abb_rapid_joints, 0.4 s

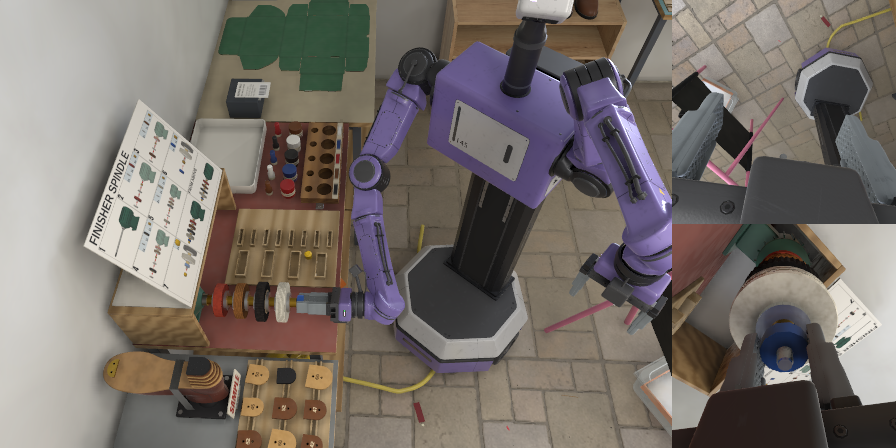R joints 57 -2 87 46 -65 129 104, 643 -135 97, 65 -76 0, 61 52 59, 37. L joints 162 -16 -48 88 60 -112 -8, 424 413 492, 0 0 -100, 0 -100 0, 94. Torso joints 793. Camera 1018 396 1347, -40 -42 -82, -68 73 -4
T_ROB_R: MoveAbsJ [56.9,-2.1,86.8,46.2,-65.0,129.2,104.0], vmax, fine, tool0;
T_ROB_R: g_MoveTo 36.6;
T_ROB_L: MoveAbsJ [161.9,-16.1,-48.0,87.6,60.4,-111.7,-8.2], vmax, fine, tool0;
T_ROB_L: g_MoveTo 94.0;
Set_torso [793.1];

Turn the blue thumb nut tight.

T_ROB_R: MoveAbsJ [55.0,-1.6,91.2,47.1,-68.8,128.3,137.7], vmax, fine, tool0;
T_ROB_R: g_MoveTo 46.6;
